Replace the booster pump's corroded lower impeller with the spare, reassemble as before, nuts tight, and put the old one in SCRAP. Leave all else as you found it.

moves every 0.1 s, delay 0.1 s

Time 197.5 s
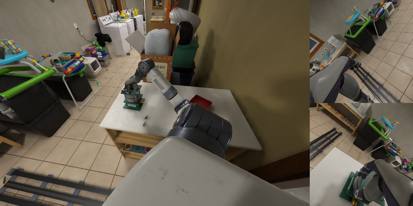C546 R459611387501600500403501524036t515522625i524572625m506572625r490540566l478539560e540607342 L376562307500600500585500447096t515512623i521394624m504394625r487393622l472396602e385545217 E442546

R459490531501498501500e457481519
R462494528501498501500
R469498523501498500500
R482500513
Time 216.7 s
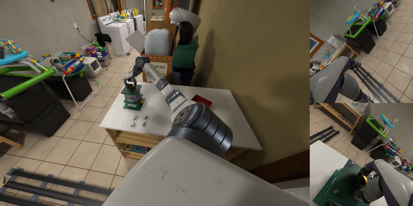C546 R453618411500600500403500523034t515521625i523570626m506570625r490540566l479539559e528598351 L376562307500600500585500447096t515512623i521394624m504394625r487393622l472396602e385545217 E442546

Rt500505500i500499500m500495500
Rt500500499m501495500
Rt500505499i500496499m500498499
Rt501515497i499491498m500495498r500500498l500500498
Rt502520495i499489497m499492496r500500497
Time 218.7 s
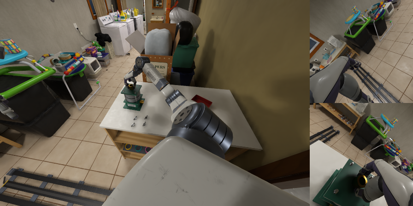C546 R453618410500600500403500523025t515526624i524566626m506564625r490542556l478541551e527598351 L376562307500600500585500447096t515512623i521394624m504394625r487393622l472396602e385545217 E442546

R500489499t503522493i498487496m499490495r500501500
R501489499t503525492i498485496m500489495
R501488499t503526492m500489495e496499501
R500488500i498485495e496499500
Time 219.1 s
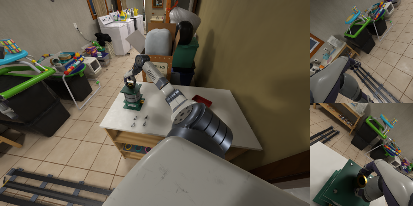C546 R453615410500600500403500523024t515526624i524566626m506563625r490543556l478542551e527597352 L376562307500600500585500447096t515512623i521394624m504394625r487393622l472396602e385545217 E442546

R500489500t504526491e498497502
R501488500
R502487499
R505485499
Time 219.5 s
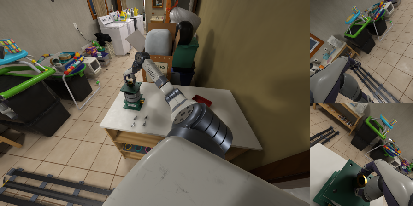C546 R453611410500600500403500523024t516526624i524566626m506563625r490543556l478542551e526596353 L376562307500600500585500447096t515512623i521394624m504394625r487393622l472396602e385545217 E442546

R512485499500502501500
R527488500500506500500
R542494500500509500500
R552497500500511500500t501525492i497484495
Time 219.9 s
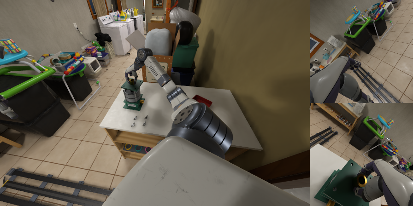C546 R459606410500600500404500527024t517527624i524567626m506563625r490543556l478542551e531595353 L376562307500600500585500447096t515512623i521394624m504394625r487393622l472396602e385545217 E442546

R556499500500511500500
R556503500500511500500
R555508501500512500500
R551517501499511500500e521519476
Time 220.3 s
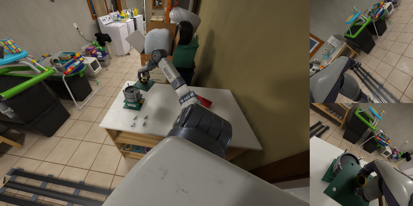C546 R482606411499600501409499542024t517526624i524567626m506563625r490543556l478542551e547598347 L376562307500600500585500447096t515512623i521394624m504394625r487393622l472396602e384545217 E442546

R548526500499510499500e517521474
R544533500500509499500e515520472
R542536501500508499500
R541537501500508500500
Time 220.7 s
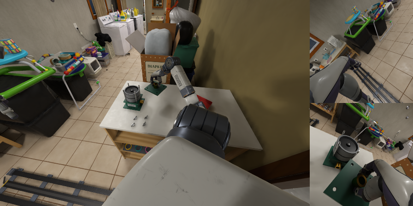C546 R503617411500600500417499555024t517526624i524567626m506563625r490543556l478542551e556607335 L376562307500600500585500447096t515512623i521394624m504394625r487393622l472396602e385545217 E442546

R540538500500508500500
R541538500500508499500t500525491
R540537500500508499500
R538536500500508500500
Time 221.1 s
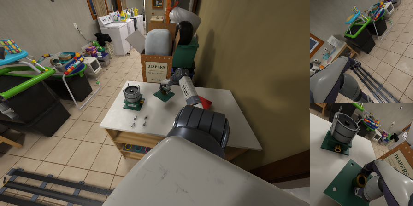C546 R520634411500600500424500565024t517526624i524567626m506563625r490543556l478542551e560614324 L376562307500600500585500447096t515512623i521394624m504394625r487393622l472396602e384545217 E442546

R533536500500508500500
R521532500
R509527499
R502519500
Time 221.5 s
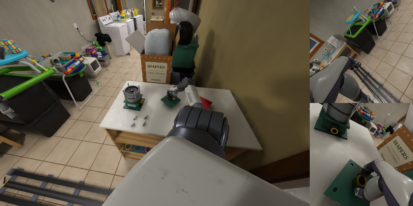C546 R534650411500600500431500572024t516526624i523567626m506563625r490543556l478542551e561618317 L376562307500600500585500447096t515512623i521394624m504394625r487393622l472396602e384545217 E442546

R499513500
R499505499
hold
R500498499
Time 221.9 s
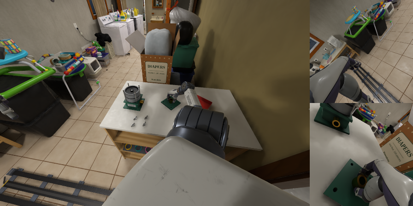C546 R534657411500600500431500572024t516526624i523567626m506563625r490543556l478542551e561619316 L376562307500600500585500447096t515512623i521394624m504394625r487393622l472396602e385545217 E442546

hold
R500500500t500519495i499488497m500492497
Rt500507499i500496499m500497499
Rt500499500i500501500m500501500
Rt500497500i499503500m500503500
R500501500t500496500i499505500m500505500
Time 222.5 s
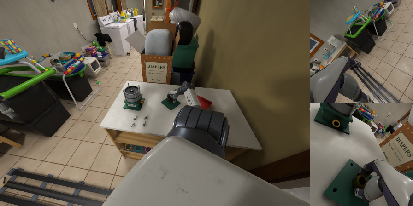C546 R534657412500600500431500572026t516525625i524568626m506564625r490543556l478542551e561619316 L376562307500600500585500447096t515512623i521394624m504394625r487393622l472396602e385545217 E442546

Rt500485499i500516499m500518499r500498504l500499504
R500499500t500475499i500525499m500527500r500499503l500499503
R500488499t500471499i500528499m500534500r500498506l501498506
R498477499t500478498i500519499r500499504l501500503
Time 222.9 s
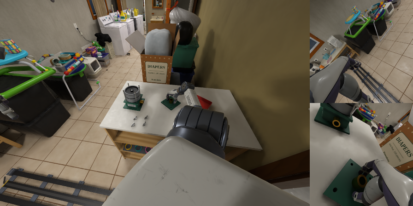C546 R534657412500600500431500572059t515510624i524585626m506583625r490542559l478541554e560619316 L376562307500600500585500447096t515512623i521394624m504394625r487393622l472396602e385545217 E442546

R488470499501497500500r500500504l500500503
R478467499501494499500t500496499i500504499r500500502l500500502
R467465499501491499500r500500502
R460464499502490499500r500500502
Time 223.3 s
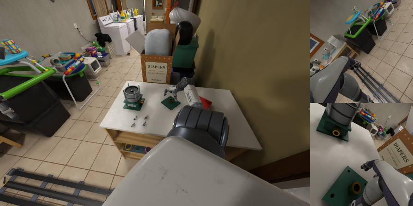C546 R529646411500600501428499569096t515488623i524604625m506606625r490541564l478540558e562617319 L376562307500600500585500447096t515512623i521394624m504394625r487393622l472396602e384545217 E442546

R457465498502489499500r500500502l501500501
R458465497502489499500
R459466498502489500500r500499501l500499501
R458465498502489500500
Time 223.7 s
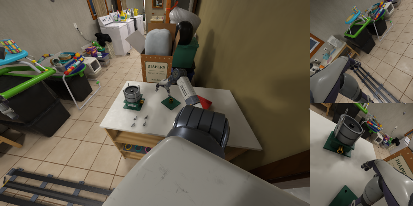C546 R512631411502600504418499557096t515488623i524605624m506606625r490541566l479540559e559612327 L376562307500600500585500447096t515512623i521394624m504394625r487393622l472396602e385545217 E442546

R457465498502489500500e485486526
R457467498502489499500e483484527
R454472498502488499500e481483526
R452478498502487499500
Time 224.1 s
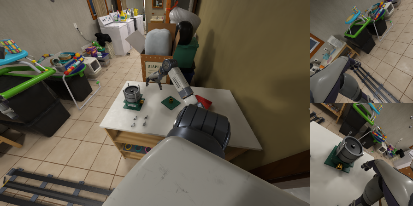C546 R494616410502600508410499543096t515488623i524605624m506606625r490540566l478539560e553606338 L376562307500600500585500447096t515512623i521394624m504394625r487393622l472396602e385545217 E442546

R449486498503487499500
R447493498503486500500
R446498498503486500500
R449499498503487499500
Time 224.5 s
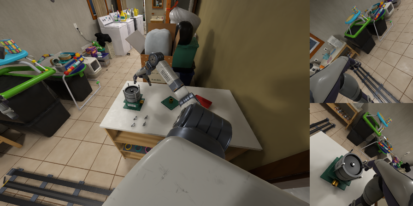C546 R472609410502599512403499524096t515488623i524605624m506606625r490540566l478539560e543599348 L376562307500600500585500447096t515512623i521394624m504394625r487393622l472396602e384545217 E442546

R458501498502489500500
R470502498502492500500
R484501499501496500500
hold
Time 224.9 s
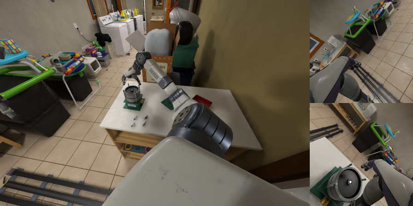C546 R455609409502599515400500508096t515488623i524605624m506606625r490540566l478539560e531596352 L376562307500600500585500447096t515512623i521394624m504394625r487393622l472396602e385545217 E442546

hold
hold
hold
hold
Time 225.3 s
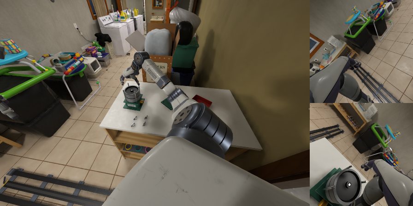C546 R453609409501599516400500507096t515488623i524605624m506606625r490540566l478539560e530596353 L376562307500600500585500447096t515512623i521394624m504394625r487393622l472396602e385545217 E442546

R500501500
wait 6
Rt500499500i500502500m500501500
Rt500494498i499509497m500505498r500500504l501500501
Rt499486493i498516491m499513493r498510528l501500515
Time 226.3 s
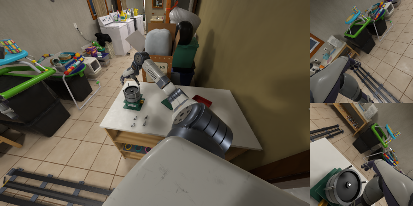C546 R453610409501599516400500507096t515487623i524606624m506606625r490540566l478539560e530596353 L376562307500600500585500447096t515512623i521394624m504394625r487393622l472396602e385545217 E442546

Rt500481488i498518487m499515490r496544547l497522541
Rt502483487i499516487m498515489r494580534l490562538
Rt502490490i499509490m499511491r497572510l490584503
Rm499508493r502540493l494560482
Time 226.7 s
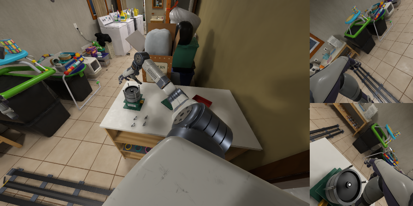C546 R453610409501599516400500507096t516468611i521625612m505622615r485584616l475563603e530596353 L376562307500600500585500447096t515512623i521394624m504394625r487393622l472396602e385545217 E442546

Rt498499498r503517492l500523485
Rr502510494l501505495
R500509500t499505505i500495505m500495505r501498503l502499502
R500523500m500495505r500496504l502497503
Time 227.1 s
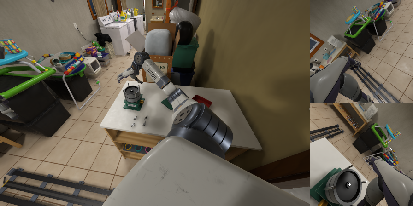C546 R453610409501599516400500507096t515464606i521630607m504630608r487629606l470622587e530596353 L376562307500600500585500447096t515512623i521394624m504394625r487393622l472396602e385545217 E442546

R500534500t500504504i500494504m500495504r500495504l501496504
R500537501t500504503i500493505m500494504r500495504l501495505
R500532500m500494504r500495504l500494505
R500522500t500503502i500496504m500495504r500495504l500495504
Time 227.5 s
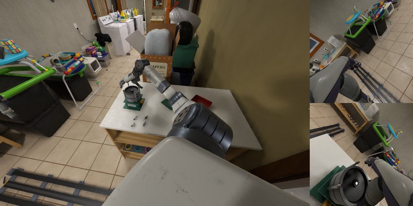C546 R453622409501599516400500507096t515469612i521622613m504623614r488623611l472616593e531601349 L376562307500600500585500447096t515512623i521394624m504394625r487393622l472396602e385545217 E442546

R500513500t500503502i500495504m500496504r500494504l500495504
Rt500503502i500494504m500495503r500494504l500495504
Rt500504502i500492504m500494503r500494503l500495504
R500500500t500505503i500498501m500494503r500494503l500494504
